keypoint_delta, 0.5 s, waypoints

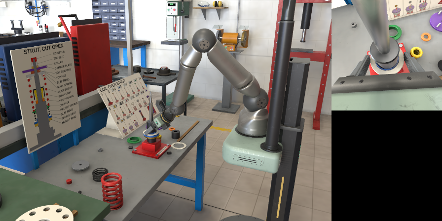R -77 642 1474, -59 71 40, 58 3 81, 82. Base. Camera 1483, 0 34 94, 100 1 0

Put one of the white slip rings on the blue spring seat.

R501502500492499490507499511 B500500500
